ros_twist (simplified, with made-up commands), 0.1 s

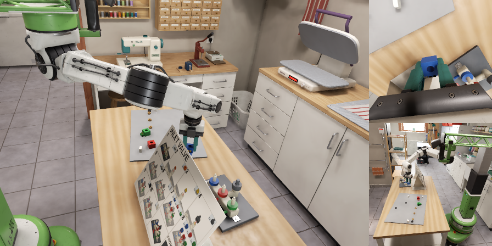R 769 -87 131, 0 0 -100, 93 -37 0, 31. Base. Camera 466 -865 769, 28 80 -53, 95 -29 7

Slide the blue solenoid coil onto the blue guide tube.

twist: {linear: {x: 0.081, y: -0.190, z: 0.015}, angular: {x: 0.00, y: 0.00, z: -1.38}}
gripper: {position: 0.001}
cmd_vel: {linear: {x: 0.000, y: 0.000}, angular: {z: 0.00}}
